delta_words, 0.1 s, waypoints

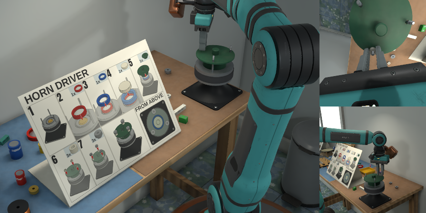R 145 651 1277, 0 100 -1, -23 -1 -97, 17. Base. Camera 818, 0 58 82, 100 0 0

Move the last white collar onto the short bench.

R right 0 close 8 B500499500
